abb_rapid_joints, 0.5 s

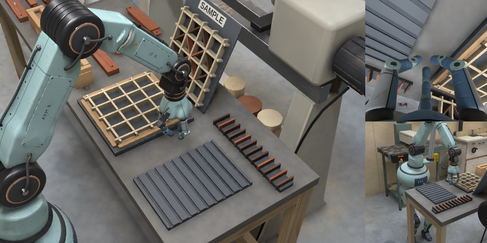R joints -6 20 109 -4 41 -81, 444 44 71, 2 -2 -100, 0 100 -2, 20, tips 0 -18 146, 15 9 146, -15 9 146. Torso joints 244. Base. Camera -65 -781 1092, 38 59 -71, 84 -55 -1
MoveAbsJ [-6.2,20.2,108.8,-3.9,40.9,-80.8], vmax, fine, tool0;
g_MoveTo 19.7;
Set_thumb [0.0,-17.7,146.1];
Set_index [15.3,9.4,146.4];
Set_middle [-15.5,9.1,146.4];
Set_torso [243.9];
Set_base [0.0,0.0,0.0];

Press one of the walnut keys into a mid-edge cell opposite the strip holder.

MoveAbsJ [7.0,28.5,93.4,0.4,48.2,-97.0], vmax, fine, tool0;
Set_thumb [0.0,-17.8,146.1];
Set_index [15.2,9.5,146.5];
Set_middle [-15.5,9.0,146.4];
Set_base [-0.1,-0.2,0.0];
